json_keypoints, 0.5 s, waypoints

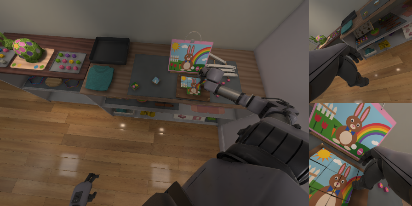R 361 -624 82, 1 -1 -100, 64 -77 1, 61, tips 14 9 125, 24 84 125, 5 85 126, -11 40 62, -27 39 55. L 259 332 96, 0 0 -100, -85 53 0, 60, tips 15 -9 124, 24 -84 126, 5 -84 126, -11 -40 66, -27 -38 59. Base. Head -39 69. Camera 203 -36 828, 28 -23 -93, -63 -77 0
{"right": {"points": [359.8, -623.0, 202.2, 334.8, -593.1, 81.8, 386.7, -654.8, 82.7], "thumb": [14.4, 8.6, 124.5], "index": [23.9, 84.0, 125.4], "middle": [5.0, 84.5, 125.8], "ring": [-11.4, 40.3, 62.3], "little": [-27.4, 38.9, 55.0]}, "left": {"points": [259.7, 331.5, 215.7, 225.5, 352.5, 95.8, 293.4, 310.5, 95.7], "thumb": [14.7, -9.2, 124.4], "index": [23.9, -84.0, 125.5], "middle": [5.0, -84.0, 125.7], "ring": [-11.3, -39.9, 65.5], "little": [-27.1, -37.7, 59.2]}, "base": [0.0, 0.0, 0.000], "head": [-0.687, 1.199]}

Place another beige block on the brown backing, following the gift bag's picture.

{"right": {"points": [455.0, -517.1, 214.5, 436.0, -482.9, 94.1, 476.1, -553.1, 95.0], "thumb": [15.0, 9.1, 124.5], "index": [24.3, 84.2, 125.4], "middle": [5.0, 84.2, 125.8], "ring": [-11.4, 40.3, 66.4], "little": [-27.3, 37.5, 59.1]}, "left": {"points": [260.2, 331.5, 216.2, 225.3, 352.3, 96.3, 293.9, 310.2, 96.1], "thumb": [14.6, -9.5, 124.3], "index": [24.3, -84.1, 125.6], "middle": [5.0, -84.2, 125.7], "ring": [-11.5, -39.9, 65.6], "little": [-27.1, -37.7, 59.3]}, "base": [0.3, 0.1, 0.000]}
